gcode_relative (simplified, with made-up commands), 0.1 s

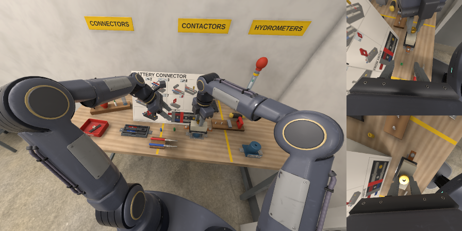R 497 61 120, 0 1 -100, -72 -69 -1, 27. L 461 214 154, 24 -57 -79, -92 -39 0, 54. Base. Head 21 46. Camera 48 31 609, 65 25 -72, 36 -93 0

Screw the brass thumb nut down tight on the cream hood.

T1 G91 G1 X0.0 Y0.0 Z0.0 A-0.1 B0.0 C-12.9 S22.2
